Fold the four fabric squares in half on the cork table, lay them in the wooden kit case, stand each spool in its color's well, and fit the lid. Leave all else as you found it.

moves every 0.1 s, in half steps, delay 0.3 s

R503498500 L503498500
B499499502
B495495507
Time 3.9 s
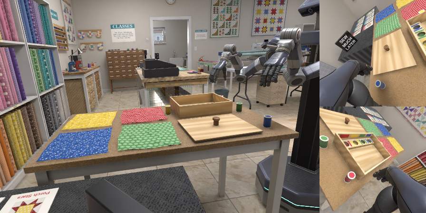C516 R603554582500600500417500445096t515488623i521606624m504606625r487607622l472604602e664555639 L628542472500600500583500555096t515512623i521394624m504394625r487393622l472396602e691544521

B490490514
B486484522
B481479529
B477474535
B473470541
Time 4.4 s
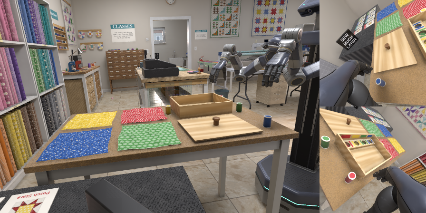C516 R603554582500600500418500442096t515488623i521606624m504606625r487607622l472604602e662555640 L631542472501600500582499558096t515512623i521394624m504394625r487393622l472396602e692544523

B470465547
B466461552
B464458557
B461455561
B459451565
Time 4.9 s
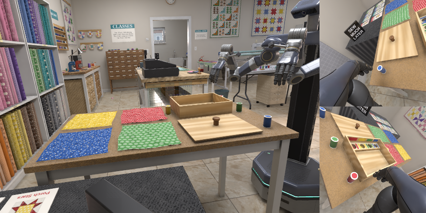C516 R602554581500600500428500431096t515488623i521606624m504606625r487607622l472604602e653555647 L646542477500600500572500569096t515512623i521394624m504394625r487393622l472396602e698544536

B457449568
B456447571
B455446572
B454445573
L503500500 B454445574
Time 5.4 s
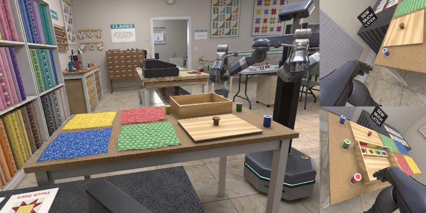C516 R601554581500600500445500417096t515488623i521606624m504606625r487607622l472604602e635555656 L667542489500600500555500583096t515512623i521394624m504394625r487393622l472396602e705544558

B454445574
B455446572
B456448570
B458450567
B460452564
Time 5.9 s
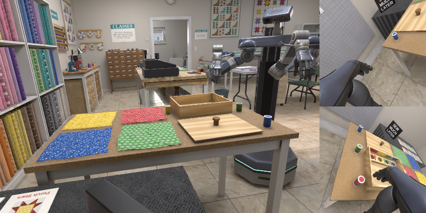C516 R600554579500600500473500404096t515488623i521606624m504606625r487607622l472604602e611555661 L690542511500600500527500596096t515512623i521394624m504394625r487393622l472396602e706544586

B462455561
B464458557
B467462551
B471467545
B474471540
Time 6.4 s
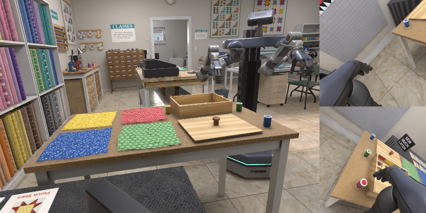C516 R599554577500600500497500400096t515488623i521606624m504606625r487607622l472604602e590555659 L703542533500600500503500600096t515512623i521394624m504394625r487393622l472396602e701544611

B478476534
B482481527
B487486520
B492490513
B496496506
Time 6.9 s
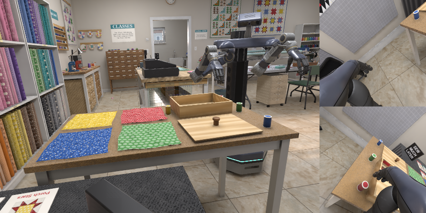C516 R599554576500600500513500401096t515488623i521606624m504606625r487607622l472604602e576555655 L709542549500600500487500599096t515512623i521394624m504394625r487393622l472396602e693544626

hold
hold
hold
hold
hold
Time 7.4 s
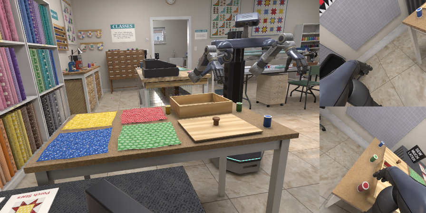C516 R599554576500600500516500401096t515488623i521606624m504606625r487607622l472604602e573555653 L710542552500600500484500599096t515512623i521394624m504394625r487393622l472396602e691544630

hold
hold
hold
B500498500
B500495500
B500491500
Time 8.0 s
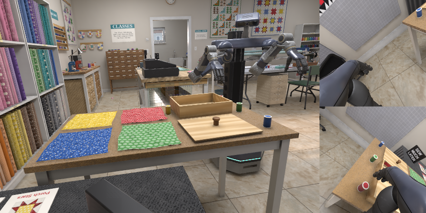C516 R599554576500600500516500401096t515488623i521606624m504606625r487607622l472604602e573555654 L710542552500600500484500599096t515512623i521394624m504394625r487393622l472396602e691544630

B500487500
B500482500
B500478500
B501474500
B501470499
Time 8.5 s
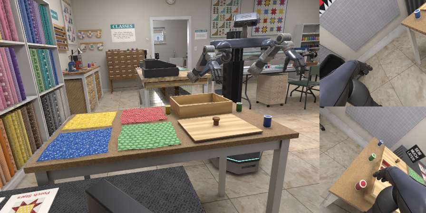C516 R595554575500600500516500401096t515488623i521606624m504606625r487607622l472604602e569555653 L705542552500600500484500599096t515512623i521394624m504394625r487393622l472396602e688544630

B500467499
B500463500
B500460500
B500456500
B500453499
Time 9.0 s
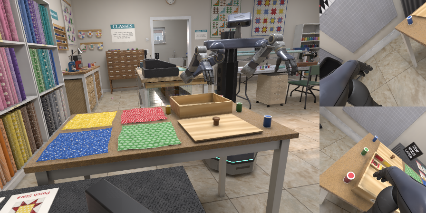C516 R581554573500600500516500401096t515488623i521606624m504606625r487607622l472604602e555555651 L691542549500600500484500599096t515512623i521394624m504394625r487393622l472396602e673544627

B501450499
B501448500
B501445500
B500443499
B500441499
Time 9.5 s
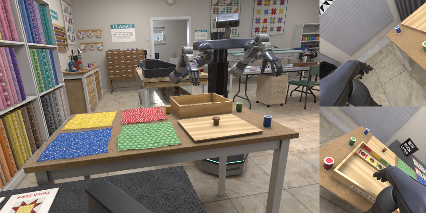C516 R556554569500600500515500401096t515488623i521606624m504606625r487607622l472604602e530555647 L667542545500600500484500599096t515512623i521394624m504394625r487393622l472396602e648544623

B500439500
B501437500
B501435499
B501434499
B500434500
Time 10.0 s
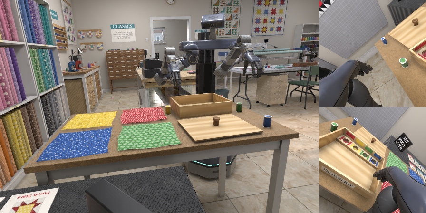C516 R522554564500600500515500401096t515488623i521606624m504606625r487607622l472604602e499555642 L632542540500600500484500599096t515512623i521394624m504394625r487393622l472396602e617544618

B500434500
B500433499
B501433499
B501433499
B501434500
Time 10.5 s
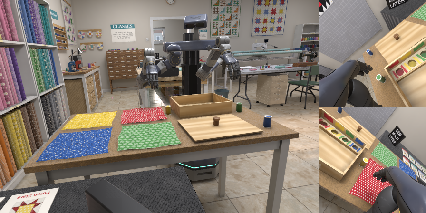C516 R486554558500600500515500401096t515488623i521606624m504606625r487607622l472604602e463555636 L596542534500600500485500599096t515512623i521394624m504394625r487393622l472396602e581544612

B500434500
B500435499
B500436499
B501438500
B501440500
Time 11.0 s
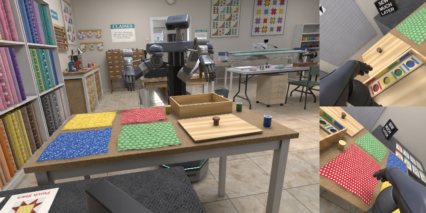C516 R449554552500600500515500401096t515488623i521606624m504606625r487607622l472604602e427555631 L560542528500600500485500599096t515512623i521394624m504394625r487393622l472396602e545544606

B501442499
B500444499
B500447500
B500450500
B500452499
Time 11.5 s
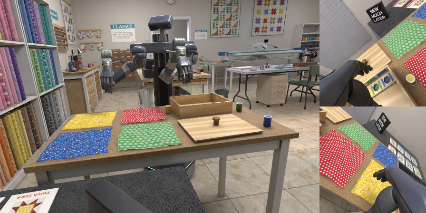C516 R416554547500600500515500401096t515488623i521606624m504606625r487607622l472604602e394555626 L526542522500600500485500599096t515512623i521394624m504394625r487393622l472396602e512544601

B501455499
B501458500
B500462500
B500466500
B500469500
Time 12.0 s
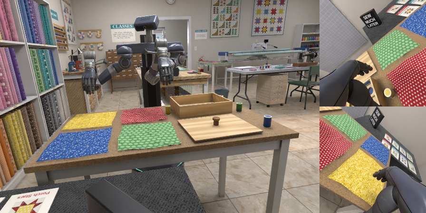C516 R392554544500600500514500401096t515488623i521606624m504606625r487607622l472604602e367555622 L502542519500600500485500599096t515512623i521394624m504394625r487393622l472396602e485544597

B500473500
B500477500
B501481499
B500485500
B500489500
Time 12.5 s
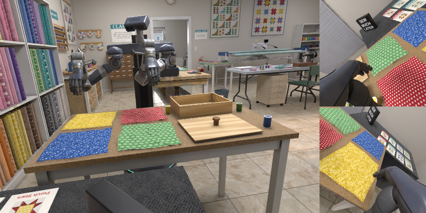C516 R373554541500600500515500401096t515488623i521606624m504606625r487607622l472604602e348555619 L483542516500600500485500599096t515512623i521394624m504394625r487393622l472396602e466544594

B500493500
hold
hold
hold
R501494502 L503494503
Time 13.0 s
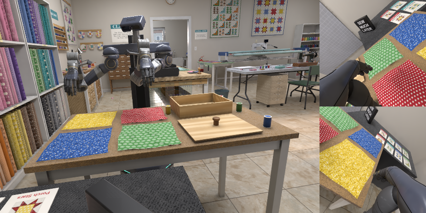C516 R366554540500600500514500401096t515488623i521606624m504606625r487607622l472604602e341555618 L476542515500600500485500599096t515512623i521394624m504394625r487393622l472396602e459544593

R500484503e500484500 L500482503e500484500
R500468503e501468502 L500468503e500468500
R503454503e500456497 L501454502e500456500
R503444503e498452494 L503446503e500450494
R503446503e498452494 L503448503e502452496
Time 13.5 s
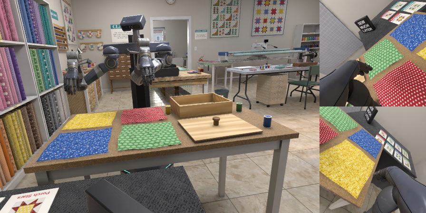C516 R366552540500600500514500401096t515488623i521606624m504606625r487607622l472604602e341553618 L477539515500600500485500599096t515512623i521394624m504394625r487393622l472396602e459543592

R501454502e499456498 L501456502e500456500
R501460502e500460500 L501460502e500460500
R501462502e500462500 L503460503e500462500
R501462502e502464499 L503462503e500462500
R503470503e505470503 L503470503e501468504
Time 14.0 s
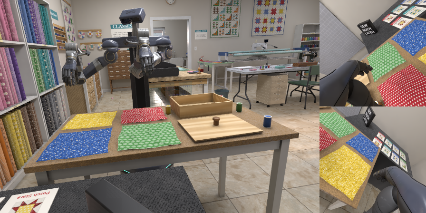C516 R366538540500600500514500401096t515488623i521606624m504606625r487607622l472604602e340541617 L477526515500600500485500599096t515512623i521394624m504394625r487393622l472396602e459530592

R503484503e505484506 Le501482504
hold
hold
hold
hold
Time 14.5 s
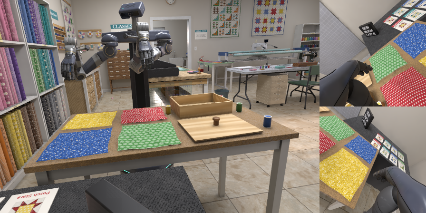C516 R366531540500600500514500401096t515488623i521606624m504606625r487607622l472604602e341532618 L477520515500600500485500599096t515512623i521394624m504394625r487393622l472396602e459522593

hold
L501494502
L505488496496500501500
L507482489490500501500e514504488
L509472482486500499500e523506481
L512464477483500499500e529506475
